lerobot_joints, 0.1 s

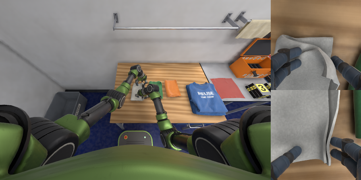R joints -13 0 101 37 -82 102, 490 -63 864, 16 1 -99, -2 -100 -1, 49, tips 0 -34 146, 12 33 147, -12 33 146. L joints -22 39 44 35 -73 103, 639 -60 864, 0 7 -100, -2 -100 -7, 49, tips 0 34 146, 12 -33 146, -12 -33 147. Torso joints 693. Base. Head 0 60. Camera 101 -1 1681, 50 0 -87, 0 -100 0
{"right_j1.pos": -13.2, "right_j2.pos": -0.3, "right_j3.pos": 100.8, "right_j4.pos": 37.1, "right_j5.pos": -81.8, "right_j6.pos": 101.7, "right_grip.pos": 39, "right_thumb_x.pos": 0.0, "right_thumb_y.pos": -33.6, "right_thumb_z.pos": 145.6, "right_index_x.pos": 11.5, "right_index_y.pos": 32.5, "right_index_z.pos": 146.6, "right_middle_x.pos": -11.5, "right_middle_y.pos": 32.7, "right_middle_z.pos": 146.5, "left_j1.pos": -22.0, "left_j2.pos": 39.3, "left_j3.pos": 44.4, "left_j4.pos": 35.2, "left_j5.pos": -72.9, "left_j6.pos": 103.3, "left_grip.pos": 39, "left_thumb_x.pos": 0.0, "left_thumb_y.pos": 33.8, "left_thumb_z.pos": 145.6, "left_index_x.pos": 11.5, "left_index_y.pos": -32.7, "left_index_z.pos": 146.4, "left_middle_x.pos": -11.5, "left_middle_y.pos": -32.6, "left_middle_z.pos": 146.5, "t1.pos": 692.7, "forward.pos": 0.0, "left.pos": 0.0, "turn_left.pos": 0.0, "pan.pos": -0.1, "tilt.pos": 60.1}

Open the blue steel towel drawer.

{"right_j1.pos": -13.6, "right_j2.pos": -0.1, "right_j3.pos": 102.3, "right_j4.pos": 34.5, "right_j5.pos": -83.8, "right_j6.pos": 103.1, "right_grip.pos": 39, "right_thumb_x.pos": 0.0, "right_thumb_y.pos": -33.9, "right_thumb_z.pos": 145.7, "right_index_x.pos": 11.5, "right_index_y.pos": 32.8, "right_index_z.pos": 146.6, "right_middle_x.pos": -11.5, "right_middle_y.pos": 33.0, "right_middle_z.pos": 146.5, "left_j1.pos": -21.8, "left_j2.pos": 37.9, "left_j3.pos": 47.4, "left_j4.pos": 37.4, "left_j5.pos": -73.8, "left_j6.pos": 103.5, "left_grip.pos": 39, "left_thumb_x.pos": 0.0, "left_thumb_y.pos": 34.1, "left_thumb_z.pos": 145.6, "left_index_x.pos": 11.5, "left_index_y.pos": -33.0, "left_index_z.pos": 146.4, "left_middle_x.pos": -11.5, "left_middle_y.pos": -32.9, "left_middle_z.pos": 146.5, "t1.pos": 692.7, "forward.pos": 0.1, "left.pos": 0.0, "turn_left.pos": 0.0, "pan.pos": 0.0, "tilt.pos": 60.1}
